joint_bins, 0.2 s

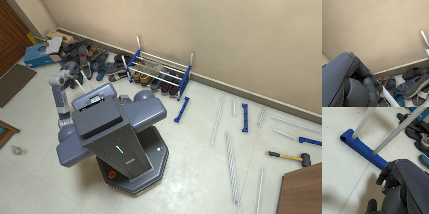R joints -19 23 12 44 28 -36 -53, 535 -41 49, 3 3 -100, 77 64 4, 18, tips 17 24 107, 17 70 108, 6 43 74, -10 41 66, -21 39 59. L joints 17 59 -28 92 44 -77 2, 611 63 580, 34 -31 -89, -77 45 -45, 0, tips 21 -43 81, 18 -43 123, 6 -43 74, -10 -41 66, -22 -38 60. Torso joints 18. Base. Camera -448 -77 1586, 44 -19 -88, -48 -88 -5

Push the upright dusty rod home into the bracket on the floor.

128 128 128 128 128 128 128 47 128 128 128 128 128 128 128 128 128 128 128 128 128 128 128 128 129 128 127 128 128 128 0 128 128 128 127 126 129 128 128 128 128 128 128 128 128 128 128 128 128 128
